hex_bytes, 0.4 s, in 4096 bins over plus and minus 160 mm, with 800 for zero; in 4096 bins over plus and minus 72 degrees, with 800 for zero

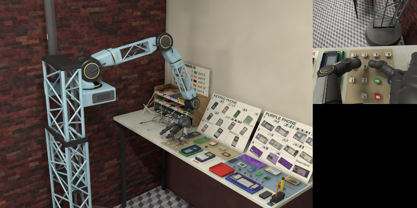R 136 1024 2120, -41 79 -45, -58 15 80, 17, tips 0 -21 158, 30 125 156, 0 19 160, -30 123 159. Camera 1063, 0 34 94, 100 -1 0

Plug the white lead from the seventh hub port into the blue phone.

8238DC7EC800800800E2B800800800800800800800800800800800800
